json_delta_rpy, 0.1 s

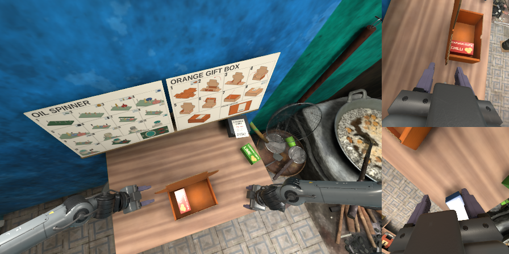R 183 -290 953, 6 13 -99, 88 -47 -1, 74. L 290 164 1027, 8 -59 -80, -99 -12 -1, 49. Base. Head -12 66. Camera 218 -12 1842, 40 -9 -91, -21 -98 0

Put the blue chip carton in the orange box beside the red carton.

{"right": {"position": {"x": -2.8, "y": -22.1, "z": -0.2}, "rotation": {"roll": 0.0, "pitch": 0.0, "yaw": 3.8}, "grip": 0.82}}
